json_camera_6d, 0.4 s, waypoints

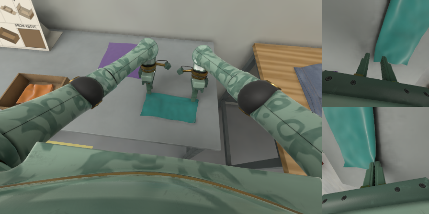R 162 -41 690, -4 78 63, 10 -62 78, 2. L -56 -90 701, -2 65 76, -11 75 -65, 28. Base. Head 7 63. Camera 1400, 0 -45 -89
{"right": {"position": [0.162, -0.041, 0.690], "rotation": [-0.995, -0.092, 0.050, 0.096, -0.621, 0.778], "gripper": 0.002}, "left": {"position": [-0.056, -0.090, 0.701], "rotation": [0.994, 0.094, -0.061, -0.111, 0.751, -0.650], "gripper": 0.028}, "base": [0.000, 0.000, 0.000], "head": [0.120, 1.099]}

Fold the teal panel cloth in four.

{"right": {"position": [0.162, -0.041, 0.690], "rotation": [-0.995, -0.091, 0.050, 0.096, -0.621, 0.778], "gripper": 0.000}, "left": {"position": [-0.056, -0.097, 0.679], "rotation": [0.994, 0.090, -0.055, -0.106, 0.828, -0.550], "gripper": 0.033}, "base": [0.000, 0.000, 0.000], "head": [0.120, 1.099]}
